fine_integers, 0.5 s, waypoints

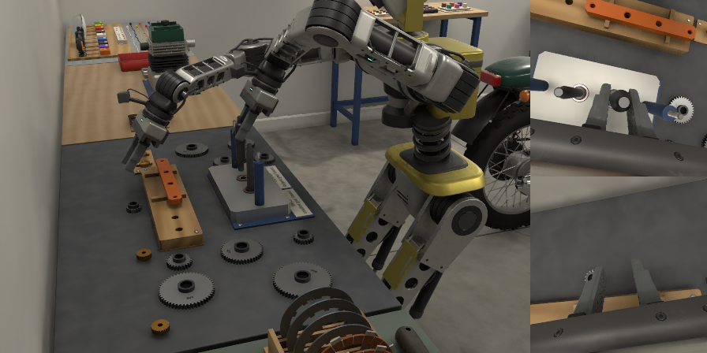R 696 -70 96, 57 7 -82, 11 -99 0, 33. L 434 -35 154, 50 1 -87, 3 -100 0, 21. Base. Camera 710 1248 648, -23 -88 -42, -97 26 -1
69555,-6980,9573,-29574,-1566,-9323,3343,43442,-3495,15377,-30270,-399,-8116,2148,0,0,0

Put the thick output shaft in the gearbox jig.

69530,-6980,9569,-29572,-1567,-9327,3343,42954,-3791,14872,-30283,-397,-8103,33,3,1,0
